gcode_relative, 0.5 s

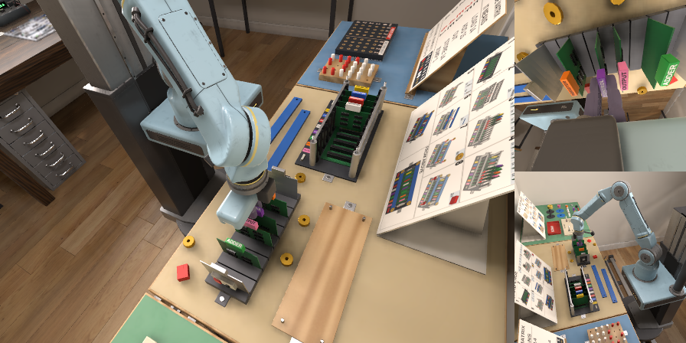R 437 -299 100, 0 4 -100, -1 -100 -4, 9. Base. Camera 630 -546 567, -37 53 -76, 88 46 -11

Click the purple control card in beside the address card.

G91 G1 X1.1 Y0.2 Z80.4 A-2.4 B-0.2 C0.0 S0.0
